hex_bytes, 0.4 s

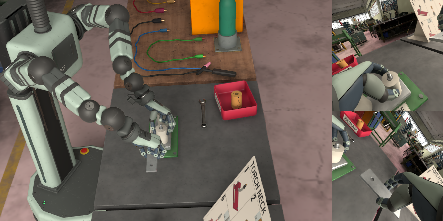R -135 1108 1087, 1 100 1, 100 -1 0, 26, tips 13 19 104, 20 57 105, 5 58 105, -8 36 47. L -113 1180 1271, -5 85 -53, -100 -2 6, 33, tips 12 -15 104, 19 -60 105, 5 -61 105, -9 -36 47. Base. Camera 1247, -5 65 76, 100 8 0

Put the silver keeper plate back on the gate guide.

800800800800800800DAE8008008008008008008008008008008008008017FA7FC8008008009127F28E9831807791817805783826800800800800800800
